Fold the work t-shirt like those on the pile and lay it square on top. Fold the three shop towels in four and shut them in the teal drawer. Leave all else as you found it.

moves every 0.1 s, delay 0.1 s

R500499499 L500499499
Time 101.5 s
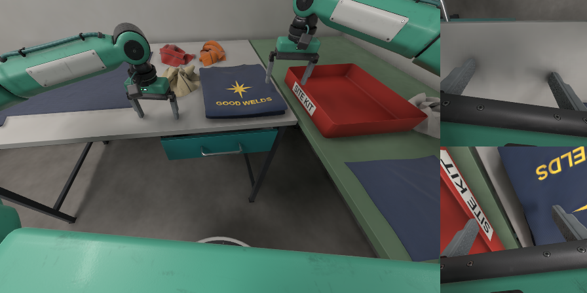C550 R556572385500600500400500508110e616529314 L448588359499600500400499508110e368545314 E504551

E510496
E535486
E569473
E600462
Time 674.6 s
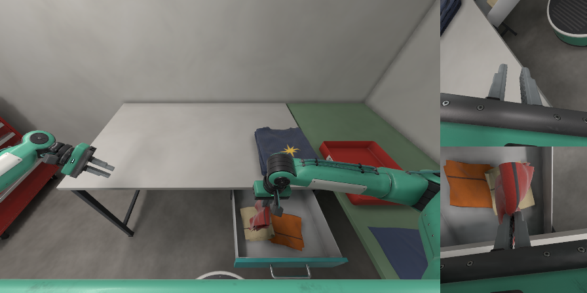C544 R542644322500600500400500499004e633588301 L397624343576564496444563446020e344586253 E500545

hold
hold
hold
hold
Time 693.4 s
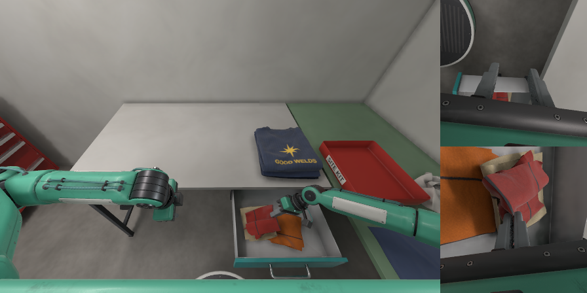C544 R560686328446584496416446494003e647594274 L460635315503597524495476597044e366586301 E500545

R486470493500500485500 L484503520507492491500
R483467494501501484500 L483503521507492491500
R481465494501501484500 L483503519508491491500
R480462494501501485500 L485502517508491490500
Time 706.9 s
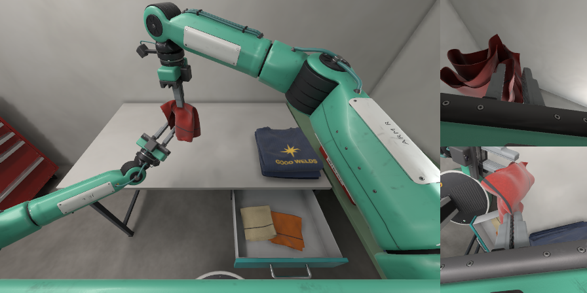C544 R468569372500600500517500599003e551535333 L454594378556460573418460541025e357601274 E500545

L501499499
hold
L502499500501500500493
L502498501
L503497502500500500495
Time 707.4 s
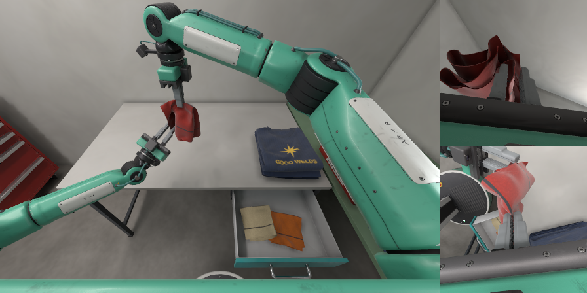C544 R468569372500600500517500599003e551535334 L454594378556459572418460541018e357601274 E500545

L503497501
L502497500
hold
hold
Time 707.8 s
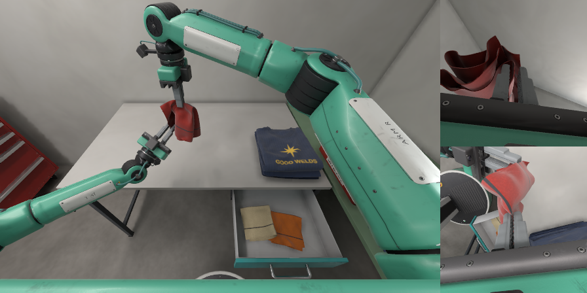C544 R468569372500600500517500599003e551535333 L454593379556459572418460541013e357601275 E500545

L502499499500500500494
L502499499500500500494
L501499499500500500495
hold
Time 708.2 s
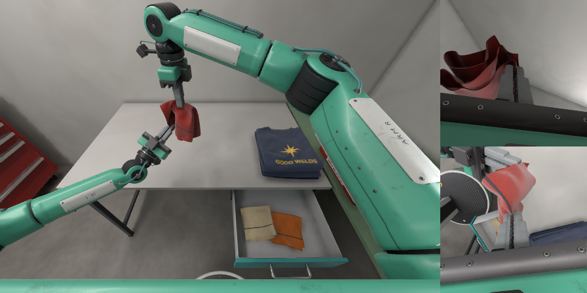C544 R468569372500600500517500599003e551535333 L454593379556459573418460541002e358601275 E500545

hold
hold
hold
hold
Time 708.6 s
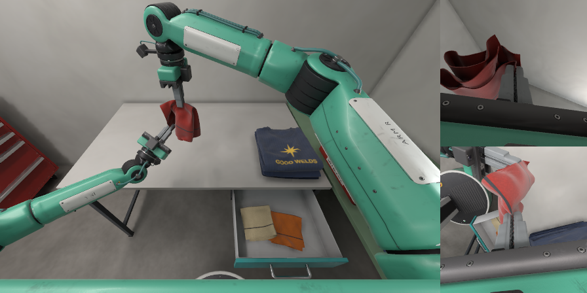C544 R468569372500600500517500599003e551535333 L454593379556459573418460541002e358601275 E500545

hold
hold
R502498499500498501500 L501498499499500502500
R502498500500496502500 L500497499499499504500
R502497500501495502500 L499495500498498506500
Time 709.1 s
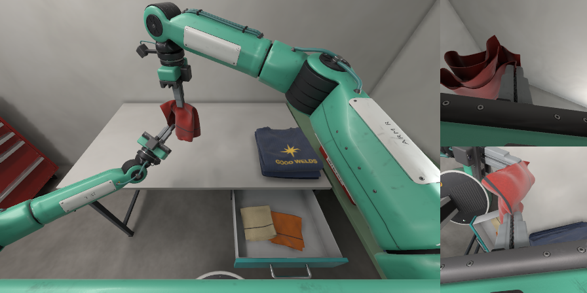C544 R468569372500600500515500599003e551535333 L454593379556460573418460541002e357601275 E500545

R502497500501494503500 L499495501497497508500
R502497501501492503500 L498494501496497509500
R503497502501490504500 L498493501496496510500
R503496502501489504500 L498492502495496511500
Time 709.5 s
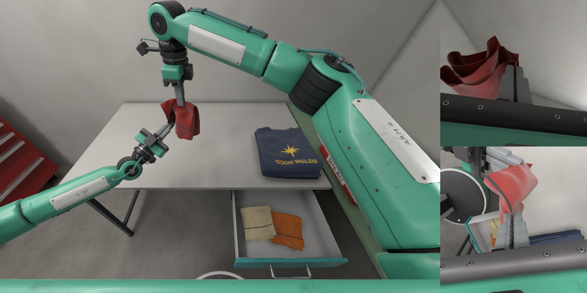C544 R469568373496600501506499600003e553535334 L453592380557470577421453540002e355598273 E500545

R504496502501489504500 L498492502495496512500
R503497501501490504500 L499491501495496513500
R503497502501490504500 L498491502495496513500
R503497502501489504500 L497491502495496512500
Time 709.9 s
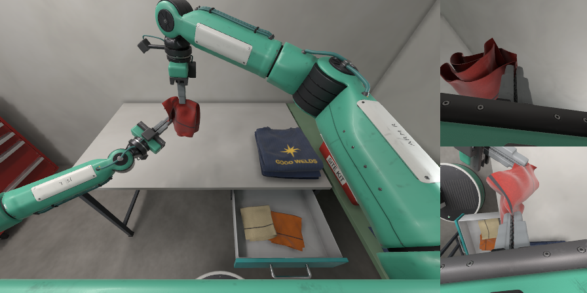C544 R469567374490599501490498599003e556537335 L451589381555485582427443539002e352589275 E500545

R503497502501489504500 L497492502495496512500
R502498502501489504500 L497492502495496513500
R502498502501489504500e504501500 L497491502494496513500
R502499502502489504500 L496491502494495512500
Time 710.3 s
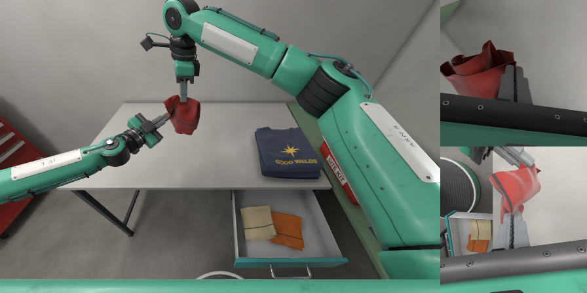C544 R470567376484599500474495596003e559539335 L450585383551501586436434539002e349574278 E500545

R503498502502490504500 L496491503495495512500
R503498503502490505500 L497491503495496512500
R502499503503490505500 L498491502495496512500
R502499502503490505500 L498491501495498513500
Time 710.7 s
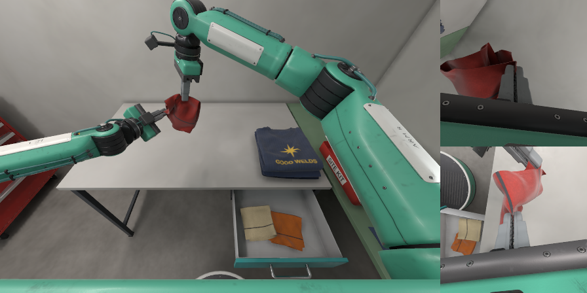C544 R471566377478598500460491591003e561540335 L447582384544517588446427541002e349560282 E500545

R502498502503490505500 L497490501494500513500
R502498503503490505500 L497489502494502513500
R502499503503490504500 L499489502494502512500
R502499503503490504500 L499489503494502512500
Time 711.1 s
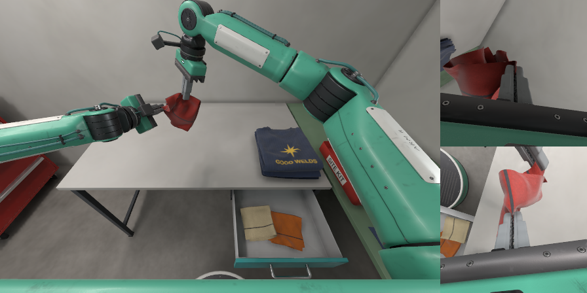C544 R471566379471596501448484584003e564542336 L446578385538532587460421547002e350549283 E500545

R502498503503490505500 L499488503494503513500
R502498502503491505500 L498487502494503513500e510467505
R502499501502493503519 L498488502494503512500
R502499501502495502500 L498488502494503512500
